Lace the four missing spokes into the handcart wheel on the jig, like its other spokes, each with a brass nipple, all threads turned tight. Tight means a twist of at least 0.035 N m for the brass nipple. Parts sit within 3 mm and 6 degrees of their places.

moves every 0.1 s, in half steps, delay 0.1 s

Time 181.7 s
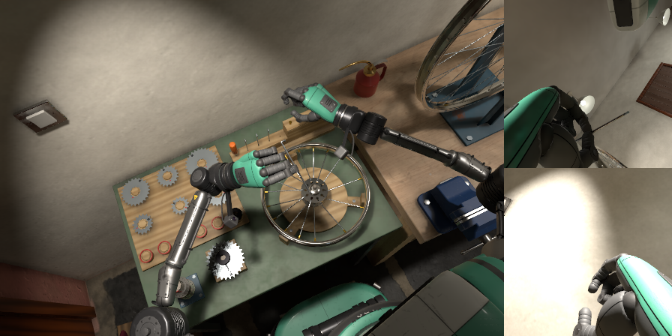C565 R498711386431564532452425547012t517528607i517566608m506544574r491540566l479539559e620712324 L503676329596506529481588543000t518461606i519448608m507456565r490458558l478459552e427701251

R497588550463536463500
R496588547463538466500
R499588541465540467500
R499584538466542468500
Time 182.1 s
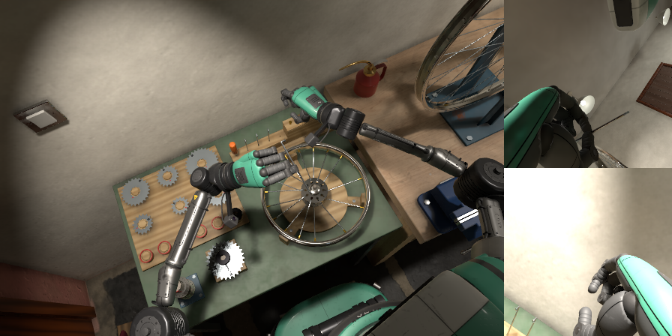C565 R499732397459588526453456576011t518529607i517566608m506544574r491540566l479539559e608712328 L503676329596506529481588543000t518461606i519448608m507456565r490458558l478459552e427701251

R500580534467546471500
R501574530468548473500
R500566524470550474500
R499554520476550476500
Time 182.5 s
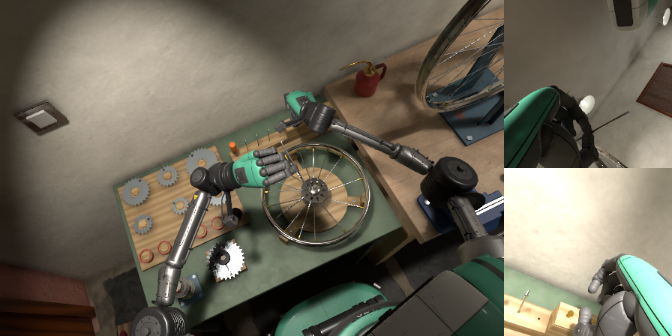C565 R500749403486598511476485596011t518529607i517566608m506544574r491540566l479539559e589712329 L503676329596506529481588543000t518461606i519448608m507456565r490458558l478459552e427701251

R500538513482542482500
R499524507488530487500
R500512503
R502504501500504497500
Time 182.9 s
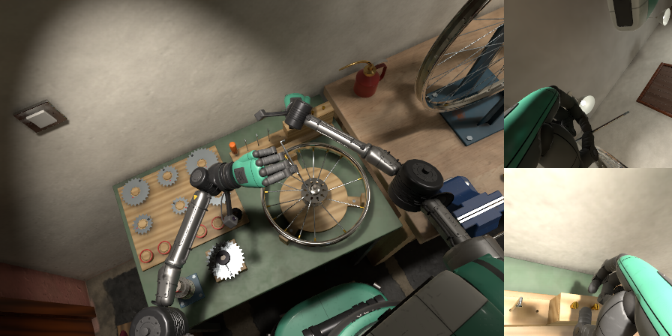C565 R501757405500600500502500600011t518529607i517566608m506544574r491540566l479539559e569708327 L503676329596506529481588543000t518461606i519448608m507456565r490458558l478459552e427701251

hold
hold
hold
R498498499
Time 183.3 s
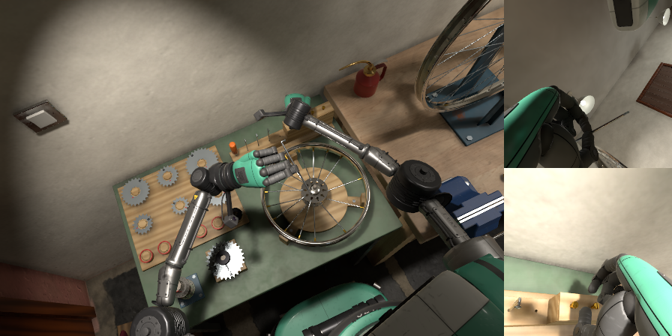C565 R501757405500600500503500600011t518529607i517566608m506544574r491540566l479539559e568707326 L503676329596506529481588543000t518461606i519448608m507456565r490458558l478459552e427701251

R500502500
R500522500
R497542500
R497540500
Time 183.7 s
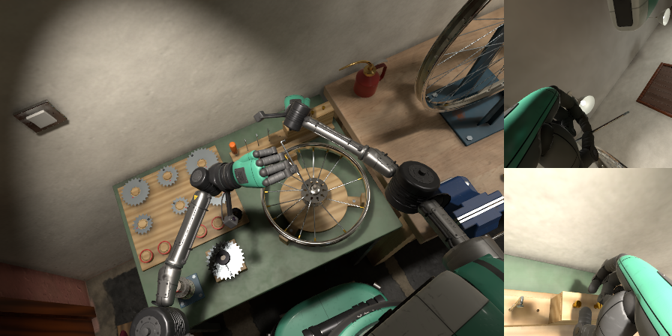C565 R501759405500600500503500600011t518529607i517566608m506544574r491540566l479539559e567708326 L503676329596506529481588543000t518461606i519448608m507456565r490458558l478459552e427701251

R498528499 Lt500496498i500503499r500499499
R500514500
hold
hold
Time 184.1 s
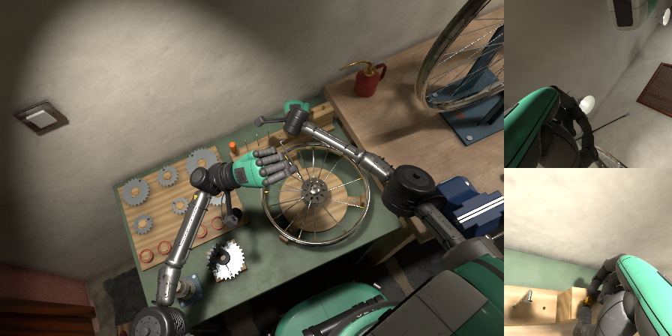C565 R501766405500600500502500600010t518529607i517566608m506544574r491540566l479539559e565710325 L503676329596506529481588543000t517461606i519448608m507456565r490458557l478458552e427701251

Rt500502500i500497500
Rt500504500i501495500
Ri501494500
Rt500503500i501494500
Ri500494500
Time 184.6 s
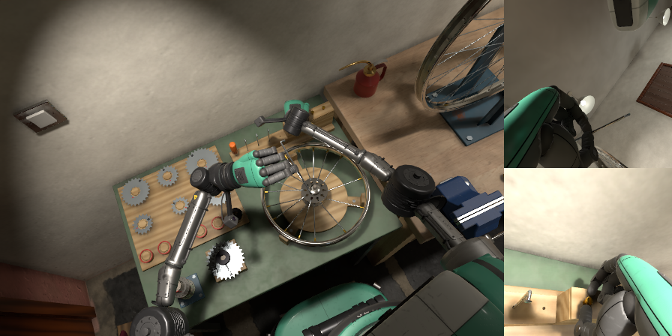C565 R501766405500600501502499600005t518532607i518561608m506544574r491540566l479539559e565710325 L503676329596506529481588543000t517461606i519448608m507456565r490458557l478458552e427701251

Rt500502500i500494500
Rt500502500i501494500
Rt500499499i500498499
Rt501502498i501497497m500500499r499500499l500500499
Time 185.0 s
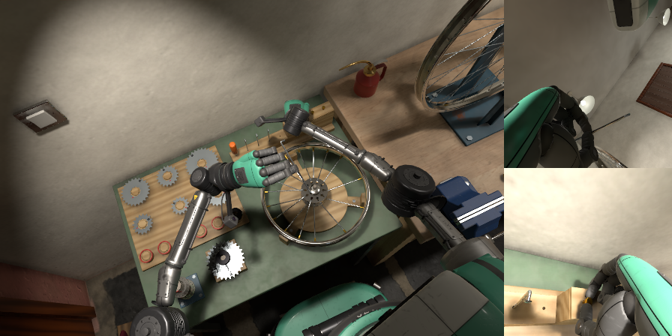C565 R501766405500600501503499600001t517534607i518556609m506544574r491540566l479539559e565710325 L503676329596506529481588543000t517461606i519448608m507456565r490458557l478458552e427701251

Ri501497497m500500497r500500497l500500497
Rt501505498i501496498l501500497
Rt500504498m500500497r500500497
Rm500500497r500500497l501501498
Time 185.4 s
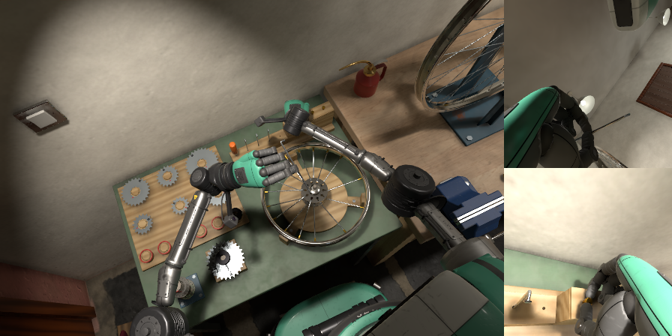C565 R501766405500600501503499600000t518534606i519555608m506544572r490540563l479539557e565710325 L503676329596506529481588543000t517461606i519448608m507456565r490458557l478458552e427701251

Rm500500497l500500498
Rt500503499m500500497r500500497l500500498
R500498500 L498502499500500503500
R500490500m500500497r500501498l500501498 L492512503503498515500
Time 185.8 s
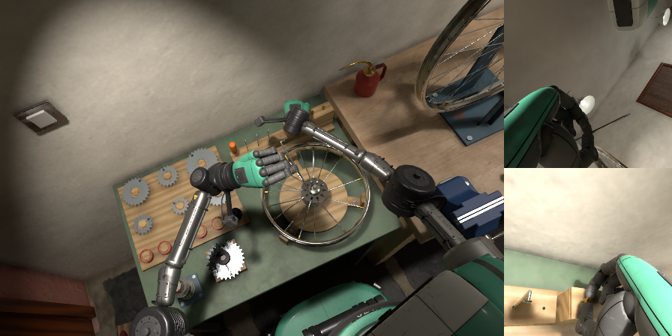C565 R501766405500600501503499600000t518535606i519555608m506544568r491540561l479539555e565710325 L503676329596506529481588543000t517461606i519448608m507456565r490458557l478458552e427701251

R500484500 L481526510504498530500e494468500
R501482498 L470542514501496545500e491450498
R501480498m500501499r499501499l500501499 L463552518497494558500e494448500
R500474500 L460558521491494563500e499448502
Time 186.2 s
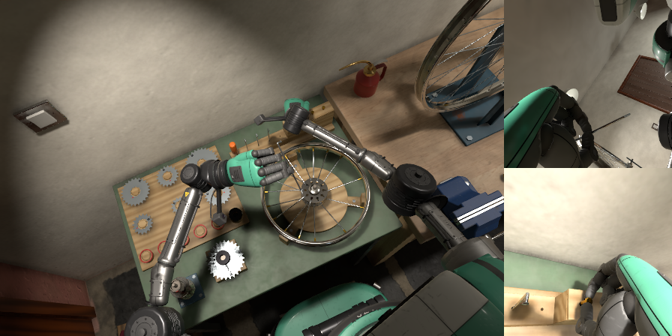C565 R501763405500600501503499600000t518535606i519555608m506544565r491541558l479540553e566710325 L499683331592526530463582544000t517461606i519448608m507456565r490458557l478458552e426695250

R498470499500498500500 L460560521483492562500
R498476496508488497500e525494511 L462562523475490557500
R498480493516476493500 L462560523467486554500
R496478489525464490500 L465560523463480550500
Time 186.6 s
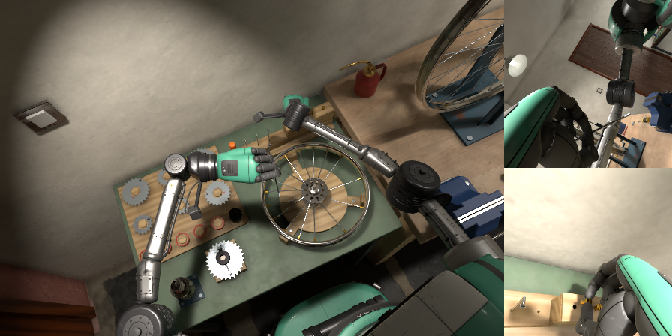C565 R500758405501600503499497600000t518535606i519555608m506545564r490541558l478541552e569708327 L489698336569566529428561532000t517461606i519448608m507456565r490458557l478458552e427685252

R494474482531454485500 L468560522459476544500
R494472476534450482500 L468558522458472540500
R492472472535450480500 L468556522457470537500
R491470468537452479500 L469554524457466534500
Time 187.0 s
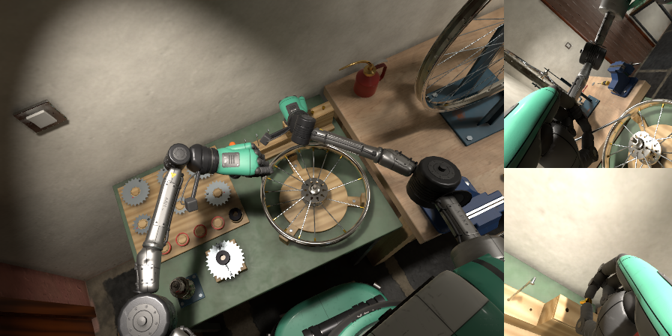C565 R500753403506597523471480594000t518535606i519555608m506545564r490541558l478541552e582710329 L481711340542589516409542507000t517461606i519448608m507456565r490458557l478458552e430678256

R492470464538454477500 L470554522460462531500
R493470459538456477500 L470554522463458531500
R492470454539456476500e547486504 L472552521464458530500
R493470449541458477500e546484502 L476540516472468523500
